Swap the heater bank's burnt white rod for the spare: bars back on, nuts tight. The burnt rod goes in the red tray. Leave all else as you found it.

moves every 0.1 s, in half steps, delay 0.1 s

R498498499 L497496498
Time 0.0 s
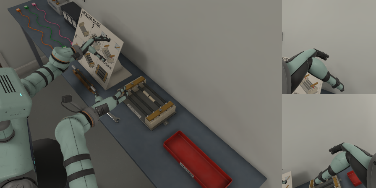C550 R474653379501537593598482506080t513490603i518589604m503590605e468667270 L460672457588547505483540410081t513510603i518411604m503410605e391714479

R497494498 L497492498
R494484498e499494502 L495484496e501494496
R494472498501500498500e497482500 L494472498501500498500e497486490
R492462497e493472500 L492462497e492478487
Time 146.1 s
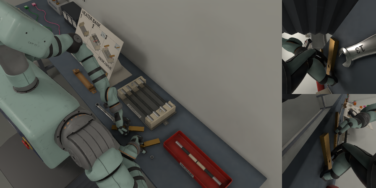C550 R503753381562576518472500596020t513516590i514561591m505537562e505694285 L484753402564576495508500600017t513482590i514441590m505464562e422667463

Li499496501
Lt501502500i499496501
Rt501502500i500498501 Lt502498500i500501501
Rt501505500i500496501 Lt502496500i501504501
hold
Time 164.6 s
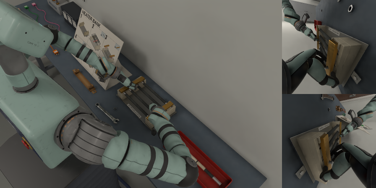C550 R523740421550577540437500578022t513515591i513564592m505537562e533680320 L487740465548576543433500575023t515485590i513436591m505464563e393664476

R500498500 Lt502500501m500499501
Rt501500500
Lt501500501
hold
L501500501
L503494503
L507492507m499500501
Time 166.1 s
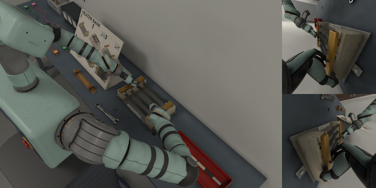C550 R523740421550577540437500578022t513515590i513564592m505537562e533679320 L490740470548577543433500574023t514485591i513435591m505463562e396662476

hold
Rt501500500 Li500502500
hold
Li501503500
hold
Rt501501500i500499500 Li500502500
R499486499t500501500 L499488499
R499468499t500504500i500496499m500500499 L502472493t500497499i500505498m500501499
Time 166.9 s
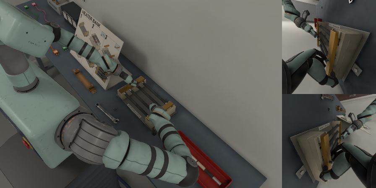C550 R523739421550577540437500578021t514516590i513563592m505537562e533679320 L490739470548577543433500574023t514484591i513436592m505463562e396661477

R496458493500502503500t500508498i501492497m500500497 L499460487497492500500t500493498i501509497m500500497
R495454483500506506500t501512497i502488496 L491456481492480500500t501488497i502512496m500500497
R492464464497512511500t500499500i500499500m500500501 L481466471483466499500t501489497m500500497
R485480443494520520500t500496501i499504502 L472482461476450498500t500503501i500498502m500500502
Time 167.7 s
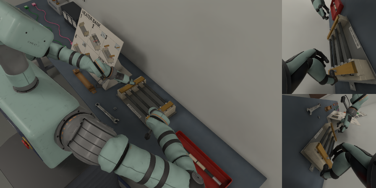C550 R519730402539589524457494590017t514519590i514560591m505537562e534673306 L482730458524588541404514526016t514481590i514440591m505463561e381678470

R486498426489526526500 L469498458473438498500e490574439
R486498426491526525500 L469498458473436498500e494574429
R484498427492526527500 L468498459472436499500
R485498424490526528500 L466498458472438499500
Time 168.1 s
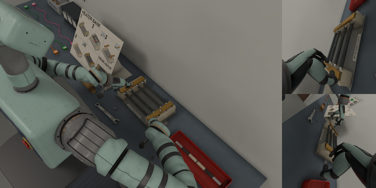C550 R516730383520597510480494598017t514518590i514560591m505536562e530666289 L474730447507596526406515469017t514481590i514440591m505463562e378698452

R486500426489526526500 L466498458472438499500
R486504429491526525500 L466498458473438500500
R488520443494520520500 L469514461476442500500
R492540464495512513500 L473532468480450499500
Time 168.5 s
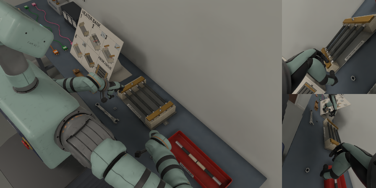C550 R513732369504600502498498600017t514518590i514560591m505536562e528659281 L467731439501600508426506433017t514481590i514440591m505463562e379708435

R496546484 L482546478486468499500e493516452
R497538497499502501500 L492550491494488500500e489502494
R497524503 L497536500e493498507
L499514501500500500500e498498504
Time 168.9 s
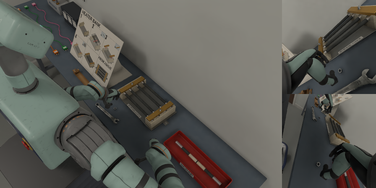C550 R512742366500600500502500600017t514518590i514560591m505536562e525663279 L464741435500600500441500419017t514481590i514440591m505463562e377712424

L497502500
hold
hold
hold
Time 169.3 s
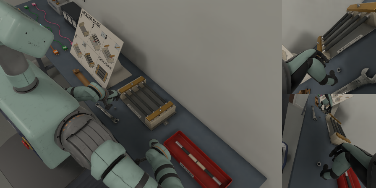C550 R512742366500600500502500600017t514518590i514560591m505536562e524663279 L464742435500600500441500419017t514481590i514440591m505463562e377712424

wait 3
L499498501
R497496503
hold
hold
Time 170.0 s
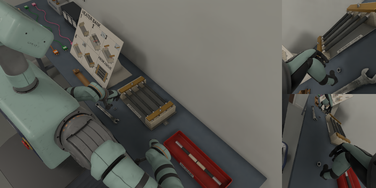C550 R512742366500600500502500600017t514518590i514560591m505536562e525664279 L464742435500600500441500419017t514481590i514440591m505463562e377712424

R497500500 L499500501
R497514500t500503500 L499514501500510500500t500497500i500502500
R494530500t500504499i500497499m500500499 L497530500500520500500i500503499
R494532500t500502500i500498500m499500500 L494532500500518500500t500498500i500502500
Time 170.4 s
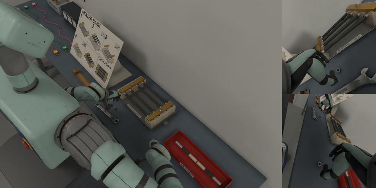C550 R512743366500600500502500600017t514519590i514560591m505536562e524665279 L464744435500600500439500421017t514481590i514440591m505463562e376712426

R496528501500498500500m499500500 L496526501499510499500
R496522501t501505499i501495499m500500498 L497522500499506499500t501496499i501505499m500500498
R499518501t500501500i500499500m501500500 L497520500t500499500i500501500m500500501
R497518500t500503499i500496499m501500500 L497518500t500497499i500504498m500500499
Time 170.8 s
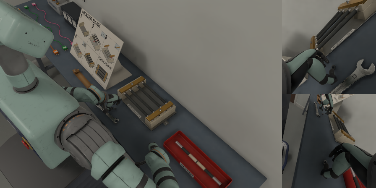C550 R511751366500600500501500600011t514523590i515556591m505536561e522671281 L464751435500600500431500428011t514478590i515444591m505463561e373710431

R497516500t500499501i500500501m500500502 L497516500t500501501i500500501m500500501e501498507
R499508499t500502499i500497499m500500501 Lt500499500i500503500
Rt500499501i500501501 Lt501495499i501506499m500500498
Lt501493498i501507498m500500497
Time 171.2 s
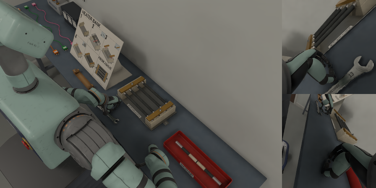C550 R511754366500600500501500600009t514524590i515555590m505536562e522672281 L464754435500600500431500428010t514477590i515445590m505463562e374710432

Ri499502502 Lt500495499i500504499
Rt500498501i499503502 L500500500t500499501i500501501m500500497
Lt499503502i499497502
Rt500503501i500497502 Lt500501501i500499501
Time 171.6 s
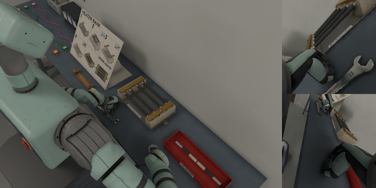C550 R511754366500600500501500600008t514524590i515554590m505536562e522672281 L464754434500600500431500428003t515472589i515450590m505463559e373710432

Lt500498499i500502499
Ri500496501 Lt501494498i501506498m500500498
R500502500t500503500i500496500
Ri500496501 Lt501493498i501506498m500500497
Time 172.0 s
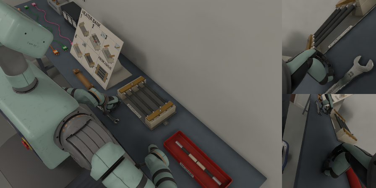C550 R511754366500600501501499600005t514526590i515552591m505536562e522672281 L464754435500600500431500428003t514472589i515450590m505463557e374710431

Rt500498500i500500501 Li501506498
Rt500501499i500498499m500500499 Li501507498
Rt501505497i501495497m500500497 Lm500499499
Rt501507497i501494497
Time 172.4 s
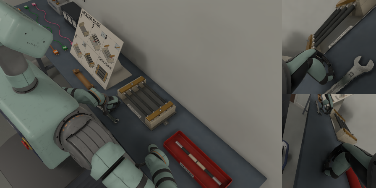C550 R511754366500600500501500600004t514527590i515550591m505536562e522672281 L464754435500600500431500428003t515472589i515450590m505463554e374710432

Rm500500497
Rt501507497i501493497m500500497
hold
Rm500500497
hold
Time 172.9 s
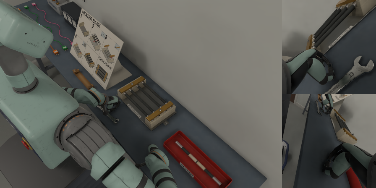C550 R511754366500600500501500600003t515527590i515549590m506536556e522672281 L464754435500600500431500428003t515472590i515450590m505462553e374710432

hold
R500490500m500500498 L497492500
R500476500499498499500 L499482501
R500464503499490499500 L501474501500494500500t501492497i501508497m500500499
R500454506500478500500m500501498 L501466501500488500500
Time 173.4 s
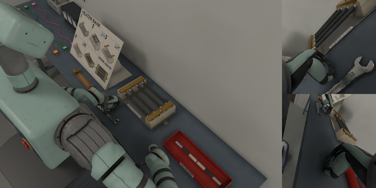C550 R511752366500600500500500600003t515527590i515549591m506536555e522671281 L464752435500600500431500428003t515472590i515451591m505462553e373710431

R503442506500466500500 L501456501500478500500
R504436507499458501500 L504446504500470500500
R506438516500456503500 L505442509501464501500e540514444
R510446529501456501500 L508444512501462501500
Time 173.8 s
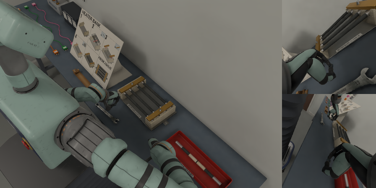C550 R512740367501600500476500597003t515527590i515549591m506537553e532655287 L465743435500600499443500418003t515472590i515451592m505462553e377713423

R512462549500458500500 L513456518500462500500
R512480566499460501500 L517468525500462500500
R511490577499460501500 L523480536503462500500e562494481
R511494580500462500500 L528490542503462500500e560488509
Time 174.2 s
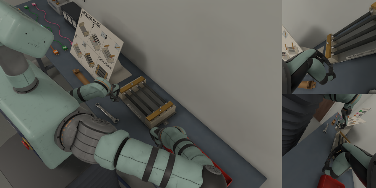C550 R515733377500600500447500585003t515527590i515549591m506537553e541646301 L468734439500600499469499405003t515472590i515451592m505462552e389714411

R510494581500464500500 L531494545501462501500e561484522
R511494580500464500500 L532496547500462500500e560478529
R510496578500464500500 L532496547501464499500e558476533
R508496577501464499500 L532496547501464499500e558472533
